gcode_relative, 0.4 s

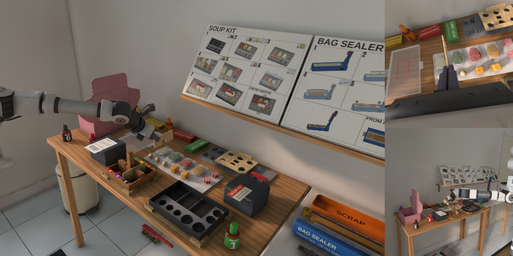R 899 -67 129, 66 -21 -72, -29 -96 1, 2. Base. Camera 68 -587 660, 82 35 -44, 41 -91 3

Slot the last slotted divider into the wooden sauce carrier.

G91 G1 X-65.9 Y57.9 Z-9.7 A0.5 B0.0 C0.1 S0.0
